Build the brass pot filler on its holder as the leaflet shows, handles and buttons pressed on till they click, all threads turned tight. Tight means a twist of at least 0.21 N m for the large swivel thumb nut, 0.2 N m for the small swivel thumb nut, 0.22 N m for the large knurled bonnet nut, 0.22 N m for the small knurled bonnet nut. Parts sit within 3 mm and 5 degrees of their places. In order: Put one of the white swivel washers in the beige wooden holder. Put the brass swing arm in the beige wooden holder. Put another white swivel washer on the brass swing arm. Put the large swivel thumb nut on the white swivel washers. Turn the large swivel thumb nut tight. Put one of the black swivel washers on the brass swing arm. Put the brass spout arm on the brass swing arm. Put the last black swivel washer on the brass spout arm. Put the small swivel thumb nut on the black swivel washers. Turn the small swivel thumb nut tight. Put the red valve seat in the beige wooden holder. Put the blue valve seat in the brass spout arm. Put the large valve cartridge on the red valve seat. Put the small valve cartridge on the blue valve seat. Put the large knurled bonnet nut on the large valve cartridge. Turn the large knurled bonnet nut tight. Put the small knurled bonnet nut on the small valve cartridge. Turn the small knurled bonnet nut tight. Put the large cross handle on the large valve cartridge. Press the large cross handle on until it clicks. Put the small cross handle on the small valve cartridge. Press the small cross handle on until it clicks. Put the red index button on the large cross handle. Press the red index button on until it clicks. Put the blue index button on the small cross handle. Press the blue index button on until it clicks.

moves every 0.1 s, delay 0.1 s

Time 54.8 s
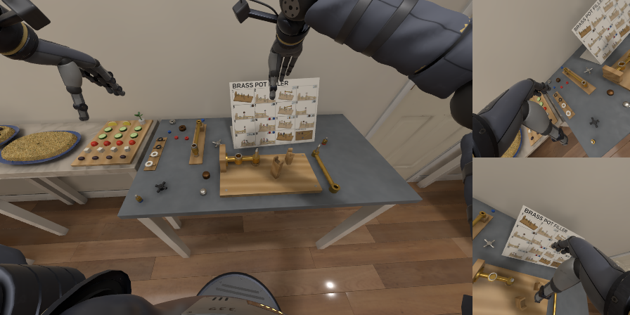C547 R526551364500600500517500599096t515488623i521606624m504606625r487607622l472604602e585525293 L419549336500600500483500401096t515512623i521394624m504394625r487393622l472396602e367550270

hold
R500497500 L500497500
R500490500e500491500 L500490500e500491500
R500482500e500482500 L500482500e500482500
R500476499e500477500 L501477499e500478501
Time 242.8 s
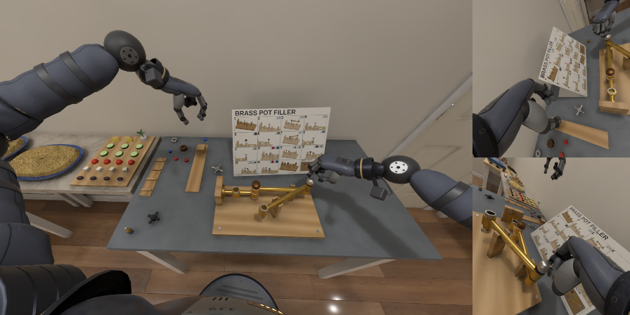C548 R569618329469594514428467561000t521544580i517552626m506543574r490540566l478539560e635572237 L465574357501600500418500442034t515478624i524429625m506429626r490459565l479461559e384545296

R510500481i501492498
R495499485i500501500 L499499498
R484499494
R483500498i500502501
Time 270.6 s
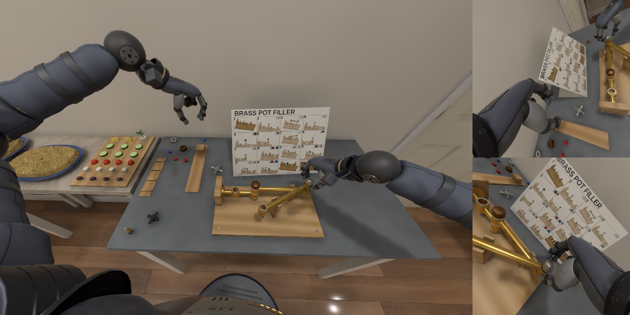C547 R565618325500600500468500595038t511517625i524570625m506570625r490540566l479539559e632568247 L465574357500600500418500442034t515478624i524429625m506429626r490459565l479461559e383546297

Rt503505500
R497500501t505508500
hold
hold
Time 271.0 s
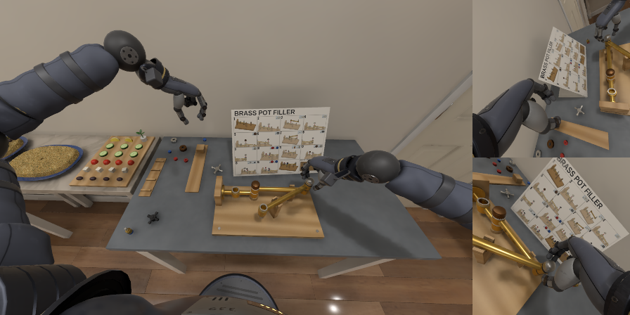C547 R565618325500600500468500595033t515523624i524570625m506570625r490541566l479539560e632568247 L465574357500600500418500442034t515478624i524429625m506429626r490459565l479461559e384545297

R502500499
hold
R500497500 L499502501500499500500m500501499
R499490500 L495511504500497500500t501494499i500503500m500504499
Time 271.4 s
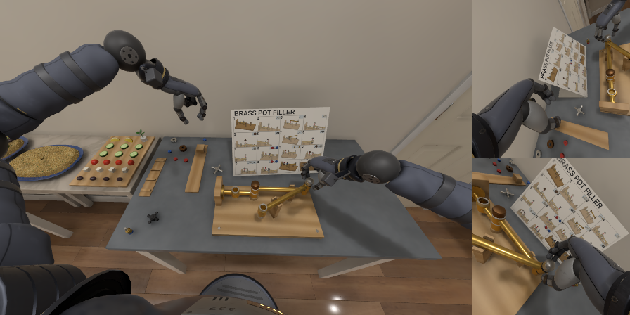C547 R565618325500600500468500595032t515523624i524570625m506570625r490541566l479539560e632568247 L465574357500600500419500442033t515478624i524429625m506429625r490459565l479461559e383546297

R500482500 L491522507500495500500t501500500i500499500m500501500
R502481502500498500500 L486533511500492500500t501492499i500503499m500504499l500500499
R505483507500494500500 L482541514500490500500t500501500i500501500m500500501l500500501e493511493
R510488514499490500500 L479546516500489500500i500501500m500499500l500500501e493510492
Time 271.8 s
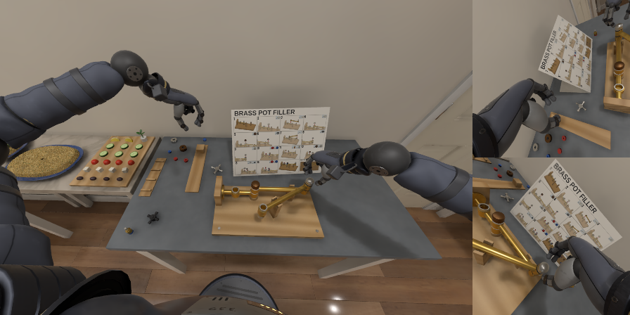C547 R566610326500600500464500593032t515523624i524570625m506570625r490541566l479539560e633566247 L459588362500600500426500433025t516473624i524431625m506433625r490459565l479461559e381550295

R514493521500487500500e499497505 L479547517500489500500t499503501r500500501
R514497523500487500500e497497509 L479546517500489500500
R513499521500488500500 L479545517500489500500
R509502516500491500500 L478546516500489501500l500500499
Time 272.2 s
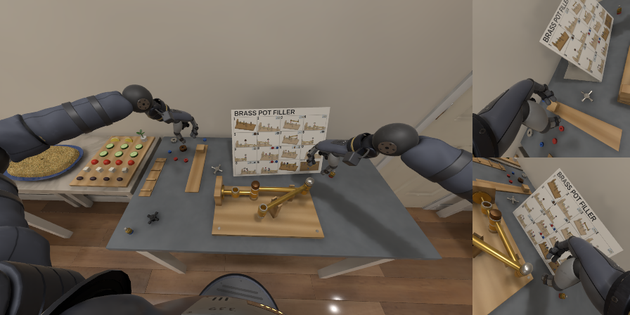C547 R572608335500600499447500585032t515523624i524570625m506570625r490541566l479539560e631564250 L450608369500600499438500422030t515476624i524431625m506430625r490459566l479461560e379555293

R506502510501494500500 L478545517501489500500
R503501504 L478545517501489500500
R501500501 L478543516501490500500
L481538515501492500500
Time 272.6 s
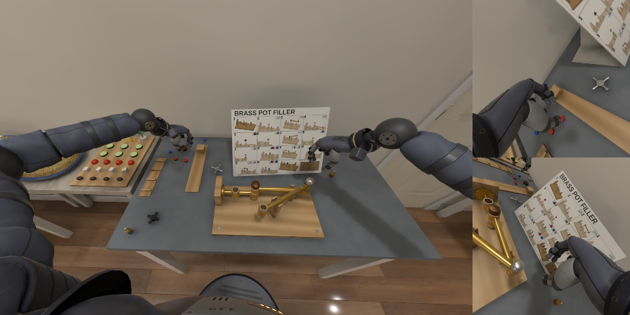C547 R573609338500600500442500582032t515523624i524570625m506570625r490541566l479539560e631565252 L440628377500600500451500413030t515476625i524431625m506430625r490459566l478461559e380561294

L485532513500493500500
L490524509500495501500
L495515505500497501500
L497507502
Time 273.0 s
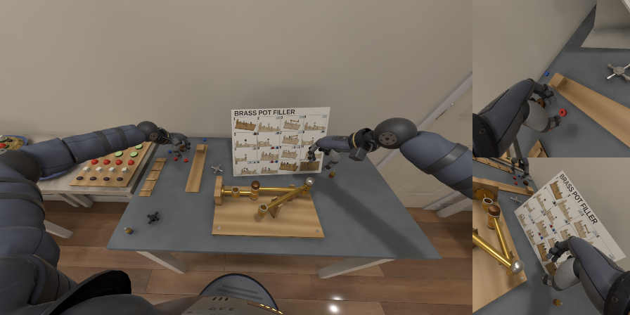C547 R573609338500600500442500582032t515523624i524570625m506570625r490541566l479539560e631565252 L435639381500600499458499409030t515476625i524431625m506430625r490459566l478461559e383566296

L499502500
hold
L500500500
hold
hold
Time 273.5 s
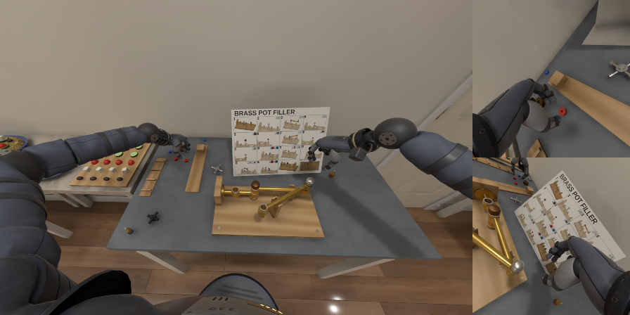C547 R573609338500600500442500582032t515523624i524570625m506570625r490541566l479539560e631565252 L435640381500600499458499409030t515476625i524431625m506430625r490459566l478461559e383566296

hold
L500508500
L500517500
L500522500
L500521500
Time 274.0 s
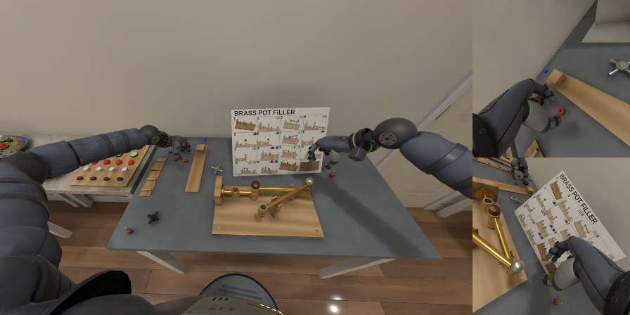C547 R573609338500600500442500582032t515523624i524570625m506570625r490541566l479539560e631565252 L435644381500600499458499409030t515476625i524431625m506430625r490459566l478461559e384568297

L500516500
L500510500
L500505500
Le500497500
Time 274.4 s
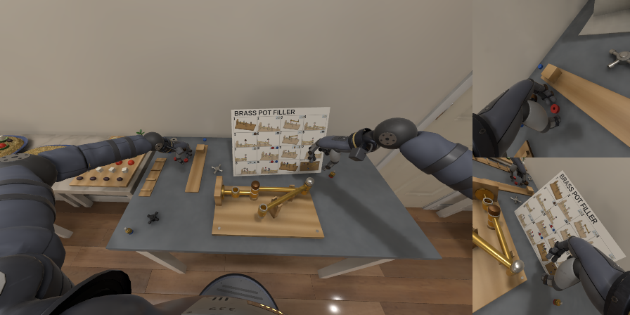C547 R573609338500600500442500582032t515523624i524570625m506570625r490541566l479539560e631565252 L435651381500600499458499409030t515476625i524431625m506430625r490459566l478461559e386571297

hold
Lt500495500i500503500m500504500
Li500504500
Lt500494500i500504500m500504500
